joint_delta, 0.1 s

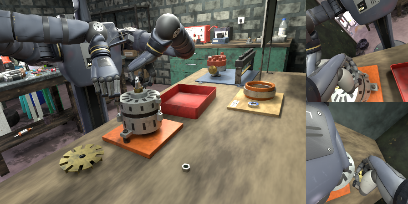R joints 111 34 -104 121 68 -89 106, 494 -113 142, 1 0 -100, 94 -33 1, 0, tips 17 37 106, 19 57 109, 7 44 67, -10 40 59, -21 40 54. L joints 78 18 -64 83 112 -100 -70, 461 9 141, 0 0 -100, 75 66 0, 0, tips 17 -36 106, 19 -57 108, 6 -44 67, -10 -40 59, -21 -40 54. Torso joints 609. Camera 1002 -344 345, -75 55 -37, 62 78 -9

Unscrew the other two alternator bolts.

R498513501508490523464500t504521485i505477483m500500497r500501497l500501498 L496512503516493522535501t503479485i505522483m500500498r500499498l500499499
